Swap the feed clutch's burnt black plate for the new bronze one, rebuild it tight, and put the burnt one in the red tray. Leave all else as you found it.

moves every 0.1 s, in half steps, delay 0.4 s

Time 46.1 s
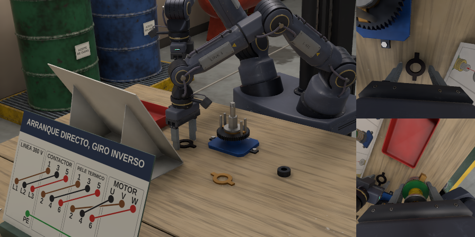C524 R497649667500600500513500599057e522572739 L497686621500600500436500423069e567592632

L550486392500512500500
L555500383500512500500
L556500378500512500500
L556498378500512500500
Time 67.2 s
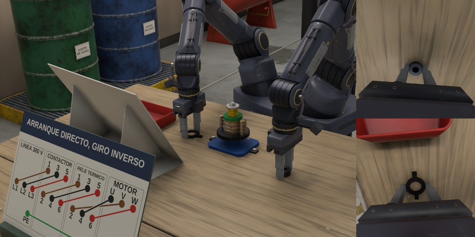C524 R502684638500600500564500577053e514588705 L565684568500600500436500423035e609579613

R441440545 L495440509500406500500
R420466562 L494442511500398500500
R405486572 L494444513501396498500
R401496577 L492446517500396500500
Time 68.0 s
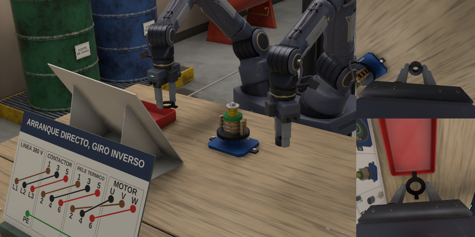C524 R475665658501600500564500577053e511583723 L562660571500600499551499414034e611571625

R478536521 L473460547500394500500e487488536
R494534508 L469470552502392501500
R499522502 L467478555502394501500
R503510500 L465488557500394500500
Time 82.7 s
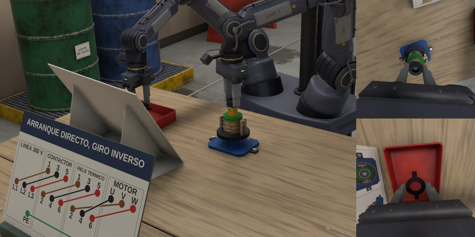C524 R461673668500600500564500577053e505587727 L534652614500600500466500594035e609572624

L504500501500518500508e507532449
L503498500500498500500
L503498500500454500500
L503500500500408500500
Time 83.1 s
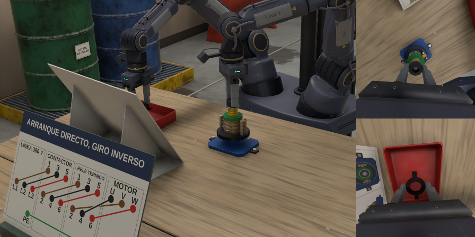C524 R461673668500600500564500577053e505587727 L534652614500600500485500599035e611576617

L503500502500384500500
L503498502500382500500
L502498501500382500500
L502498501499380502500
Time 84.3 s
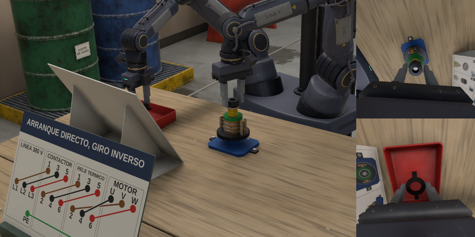C524 R461673668500600500564500577053e505587727 L535652614500600500424500435043e609572624

L502500501502382501500
L503500500502382501500
L502498501500384500500
L502498501500382500500
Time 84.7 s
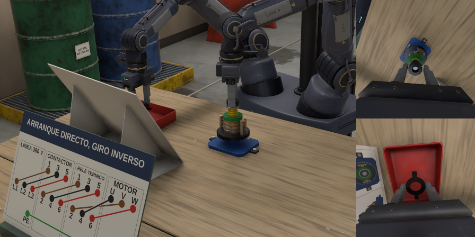C524 R461673668500600500564500577053e505587727 L534652614500600499502499400043e608570628

L502498501499382502500
L503498500499382502500
L503498502502384501500
L502500501502384501500
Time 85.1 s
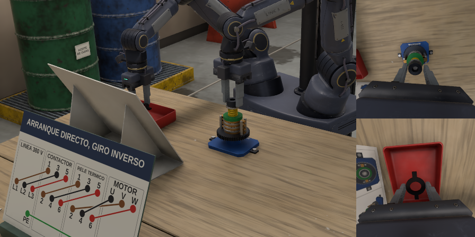C524 R461673668500600500564500577053e505587727 L534652614500600500586499449043e607569632

L502500501500380500500
L502498501499382502500
L502498501499380502500
L503498502500384500500
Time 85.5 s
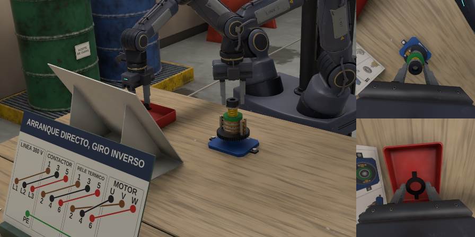C524 R461673668500600500564500577053e505587727 L534652614500600500597500524043e606568636

L502500501500384500500
L502500501500388500500
L503498500499412502500
L503498500499438502500
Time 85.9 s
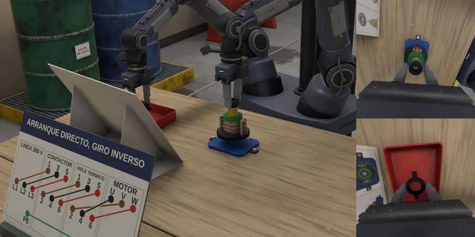C524 R461673668500600500564500577053e505587727 L534652614500600500542500591043e604567641

L503500502500456500500e476500537
L502502501501458498500e456502572
L500498503500458500500e442508589
L502496501499466502500e452512574
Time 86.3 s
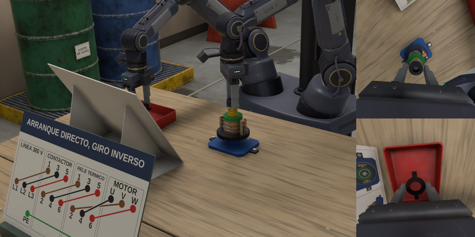C524 R461673668500600500564500577053e505587727 L534652614500600499475501597043e602566645

L503496500499484502500
hold
hold
hold
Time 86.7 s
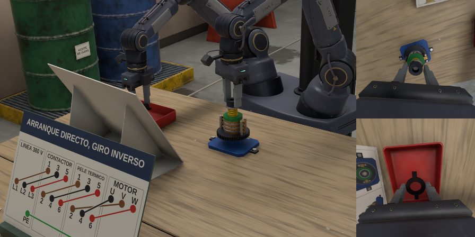C524 R461673668500600500564500577053e505587727 L534652614500600499447501585043e593567661

L503500500500502500485e489506507
L503500500501510498500e484508510
L502500501500550500500
L502500501502594501500e514494473
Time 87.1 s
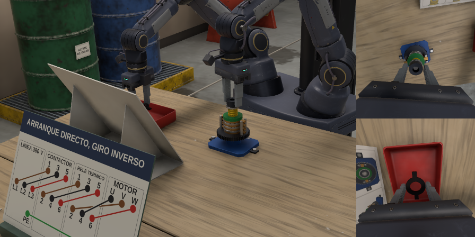C524 R461673668500600500564500577053e505587727 L534652614500600499447501584043e592568661

L503500500502614501500
L503500500500618500500e526494451
L503498500500616500500
L503498500500616500490
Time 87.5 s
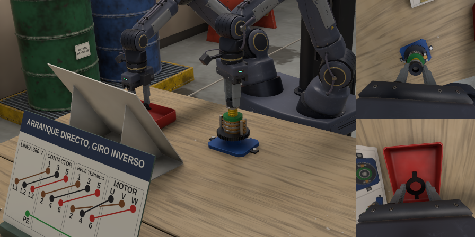C524 R461673668500600500564500577053e505587727 L534652614500600500481500598035e593567660

L503498500500616500500
L503498500500618500500
L503498500500616500500
L503498500500618500500
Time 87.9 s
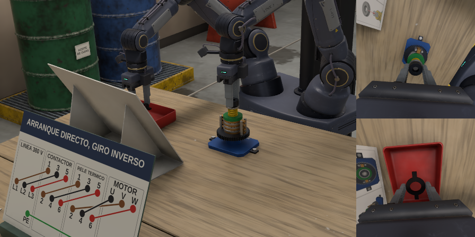C524 R461673668500600500564500577053e505587727 L534652614500600500565500576035e598566651

L503498500500616500500
L503498500501616498500
L503498500501618498500
L503498500500618500500
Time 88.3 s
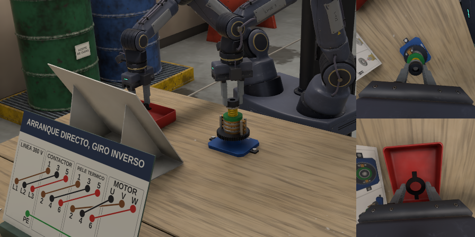C524 R461673668500600500564500577053e505587727 L534652614500600500599500486035e602566644

L503498500500618500500
L503498500500616500500
L503498500500618500500
L503498500500616500500
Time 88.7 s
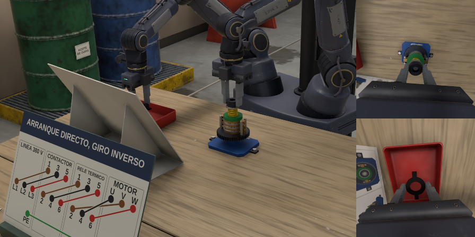C524 R461673668500600500564500577053e505587727 L534652614500600500560500420035e604567639

L503498500500616500500
L503498500500618500500e501504486
L503498500500618500500
L503498500500620500500
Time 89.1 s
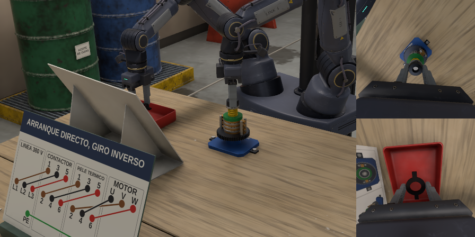C524 R461673668500600500564500577053e505587727 L534652614500600500475500403035e606568634

L503498500500616500500
L503498500500618500500
L503498500500616500500
L503498500500620500500
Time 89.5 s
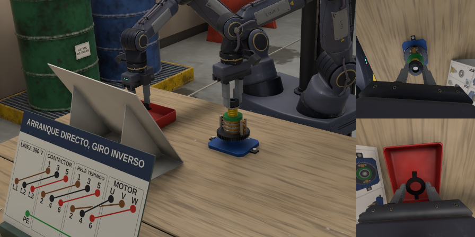C524 R461673668500600500564500577053e505587727 L534652614500600500405500469035e607569631

L503498500500618500500
L503498500500610500500
L503498500500580500500
L503498500500550500500
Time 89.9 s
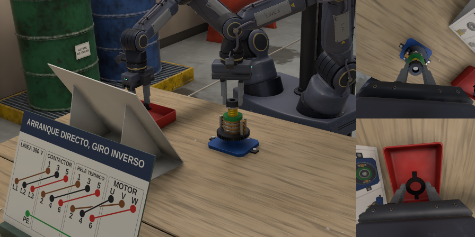C524 R461673668500600500564500577053e505587727 L534653614500600500417500555035e609571627

L503498500500534500500
L503498500500530500500
L503498500500530500500
L503500500500530500500e501510483
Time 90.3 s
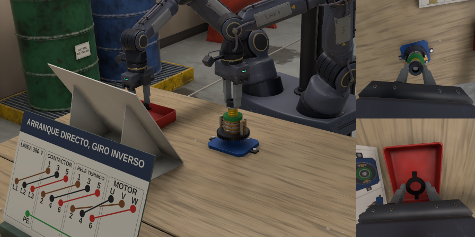C524 R461673668500600500564500577053e505587727 L534653614500600500457500590035e609572624

L503500500500530500500e507528452
L503498500500524500510e509538441
L503498500500512500508
L503498500500482500500
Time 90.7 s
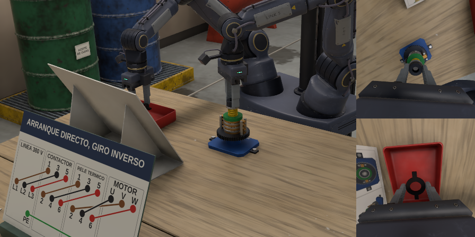C524 R461673668500600500564500577053e505587727 L534653614500600500479500598035e610573622

L503498500500434500500
L503498500500396500500
L502500501500382500500
L502500501500382500500
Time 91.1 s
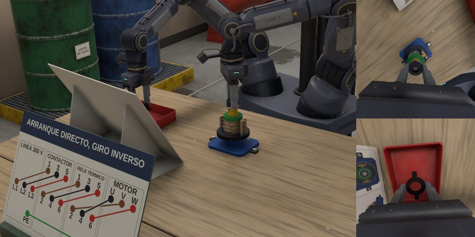C524 R461673668500600500564500577053e505587727 L534652614500600500475500597043e611578615

L500498503500384500500
L502498501500382500500
L502498501500382500500
L503498502500382500500
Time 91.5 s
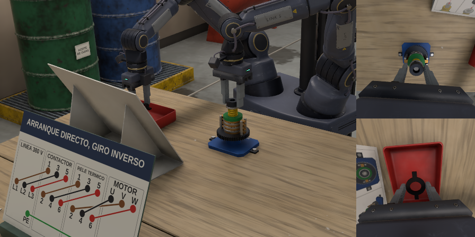C524 R461673668500600500564500577053e505587727 L535653614500600500410500543043e611575619

L502498501500382500500
L502498501500384500500
L502498501500380500500
L502500501500380500500
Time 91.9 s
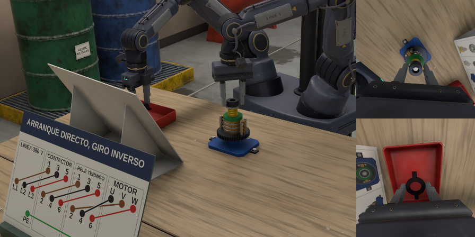C524 R461673668500600500564500577053e505587727 L534652614500600500406500466043e610573623

L502500501498382499500
L502498501500384500500
L502498501500382500500
L502498501500382500500
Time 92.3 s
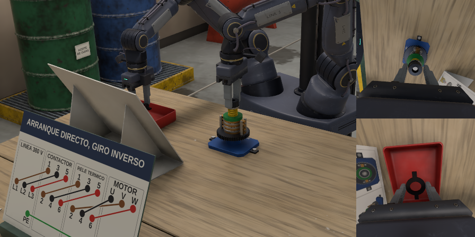C524 R461673668500600500564500577053e505587727 L534653614500600500478500403043e609571627

L502500501500382500500
L502500501500382500500
L504498501500384500500
L502498501500382500500
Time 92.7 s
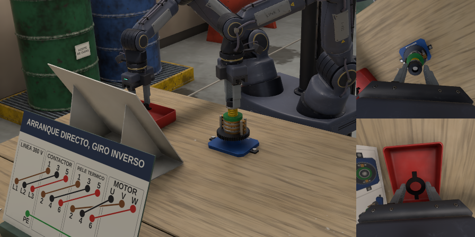C524 R461673668500600500564500577053e505587727 L534652614500600500553500415043e607570630

L502498501500382500500
L502498501500384500500
L503498500499382502500
L503500500499382502500
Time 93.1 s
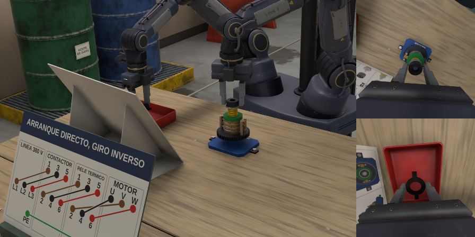C524 R461673668500600500564500577053e505587727 L534652614501600500599499489043e606568634

L502500501500382500500
L502498501500384500500
L502498501500384500500e490498515
L503500502500394500500
